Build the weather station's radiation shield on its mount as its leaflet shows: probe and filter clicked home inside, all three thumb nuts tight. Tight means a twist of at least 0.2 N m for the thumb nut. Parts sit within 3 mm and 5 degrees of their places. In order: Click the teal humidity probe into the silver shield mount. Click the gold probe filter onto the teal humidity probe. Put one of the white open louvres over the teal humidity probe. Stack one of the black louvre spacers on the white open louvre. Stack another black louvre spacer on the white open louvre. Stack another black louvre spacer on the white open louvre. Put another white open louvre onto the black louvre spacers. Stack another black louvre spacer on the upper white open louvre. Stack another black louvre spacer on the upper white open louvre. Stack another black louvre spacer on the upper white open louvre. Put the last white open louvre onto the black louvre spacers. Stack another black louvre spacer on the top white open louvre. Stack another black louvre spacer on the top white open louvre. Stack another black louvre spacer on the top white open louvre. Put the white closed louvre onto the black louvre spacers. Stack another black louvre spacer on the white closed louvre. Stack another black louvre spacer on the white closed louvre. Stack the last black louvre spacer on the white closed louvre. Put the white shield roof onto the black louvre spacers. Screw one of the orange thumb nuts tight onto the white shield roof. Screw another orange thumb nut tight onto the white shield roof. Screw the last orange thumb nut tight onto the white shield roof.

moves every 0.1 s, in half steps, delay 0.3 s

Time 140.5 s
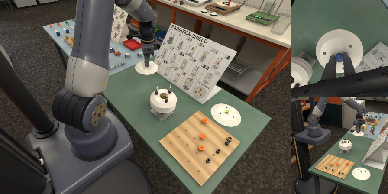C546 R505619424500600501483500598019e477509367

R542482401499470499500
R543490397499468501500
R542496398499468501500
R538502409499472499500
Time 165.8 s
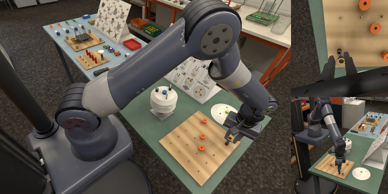C546 R591649333500600500419500558024e530533329

R497516500
R497506500
hold
R499500499
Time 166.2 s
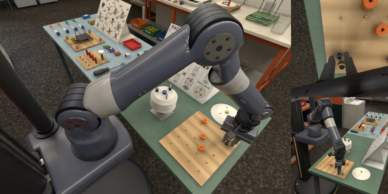C546 R591655333500600500419500558024e533536329

R500500500500500500485
hold
hold
hold
hold
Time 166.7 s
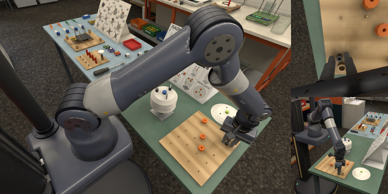C546 R591656333500600500419500558022e533537329

hold
R499482499
R496464501
R486444508
R471432519
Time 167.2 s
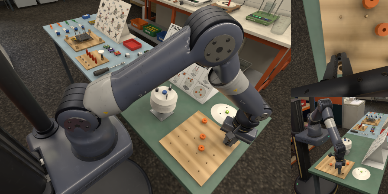C546 R591656333500600500419500558012e533537329

R451432532
R433440543
R426446547
R423446550
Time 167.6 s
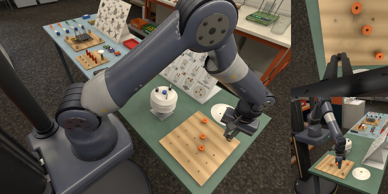C546 R587643336501600500419500558012e527529330

R426446550
R426444550
R425446548
R425446548
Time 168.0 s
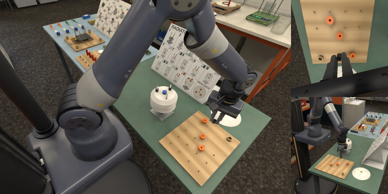C546 R571631347501600500419501558012e513516334

R423448550
R421452547
R415460541
R411468537
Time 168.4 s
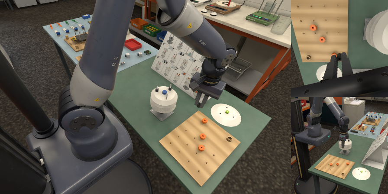C546 R557621357501600500419501558012e497506337

R414480528
R420488523
R444496514
R467500506
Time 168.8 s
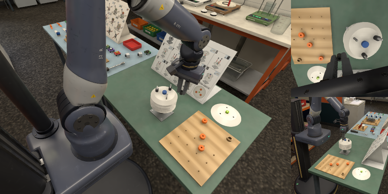C546 R536612367501600500419500558012e482500336

R484500501
hold
hold
hold
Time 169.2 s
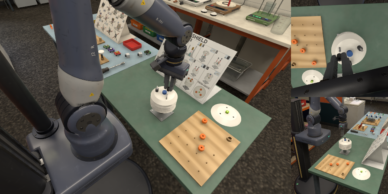C546 R525611370500600500419500558012e473497334

hold
hold
R503500500
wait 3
R499514499
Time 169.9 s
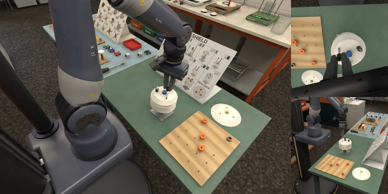C546 R525611370500600500419500558012e473497334

R499526499
R499526499
R499522499
R499528499
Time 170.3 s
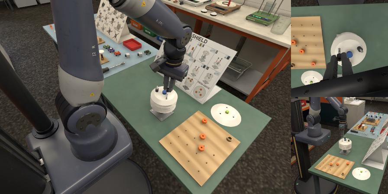C546 R525613370500600500419500558012e474498334

R500534497
R501532499
R500524500
R499512499
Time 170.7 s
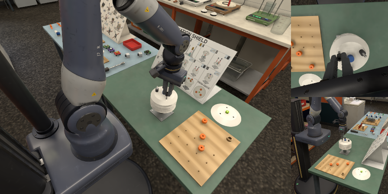C546 R525619370500600500419500558012e478499337

R499504499
hold
hold
R500498500500500500510
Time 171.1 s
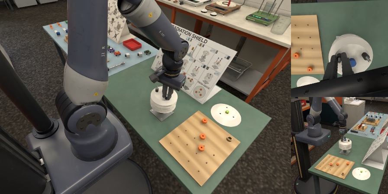C546 R525624370500600500419500558012e481500339

R501498499500500500508
hold
R499500499
hold
hold
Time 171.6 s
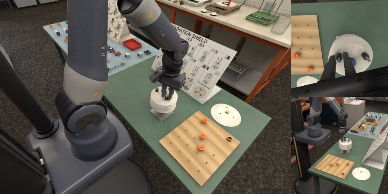C546 R525624370500600500419500558022e481500340

hold
R501480499
R506458500500498500510
R525444507
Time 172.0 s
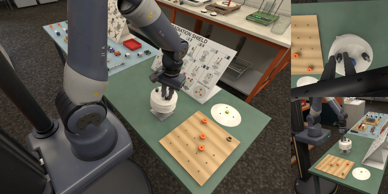C546 R525624370500600500419500558020e481500340

R550444516500496500500
R578464525500492500500
R597494530499490501500
R604514526499492501500
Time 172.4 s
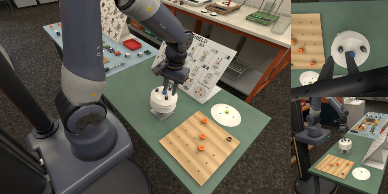C546 R529615371500600500418500557030e478499337

R607524521500492500500
R603536511501490499500
R600546502500488497500
R596552498500490497500
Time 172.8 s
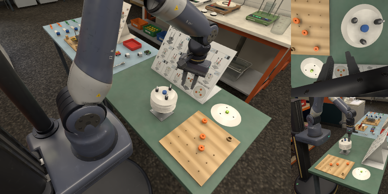C546 R550614377499600500414499552030e490504342

R595554496501490499500
R594556495501490499500
R594554495500490497500
R596554495500490497500
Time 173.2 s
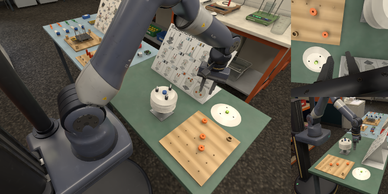C546 R572624378499600500410500545030e508515348

R594556495501490499500
R584558496501492499500
R568554497501494499500
R540544499499496499500
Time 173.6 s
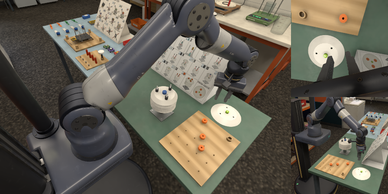C546 R593635377500600500407500538030e524531350

R514532498
R501516499
R499504499501500499500
hold
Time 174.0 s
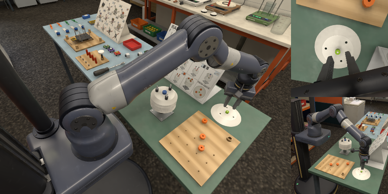C546 R605646376499600499406499534030e534548351

R500498500
hold
hold
hold
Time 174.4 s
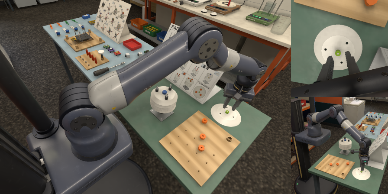C546 R605648376500600500406500534030e535550351

hold
R496498498
hold
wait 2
R500506497
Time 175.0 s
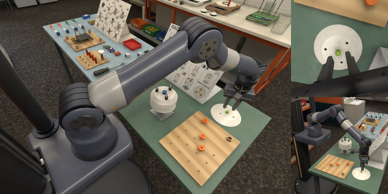C546 R605648376500600500406500534030e535550351

R503518497
R503528497
R503530497
R500524497
R499516499
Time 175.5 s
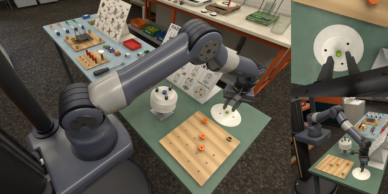C546 R606651376500600500406500534030e536551351

R499506499
hold
R499500499500500500469
hold
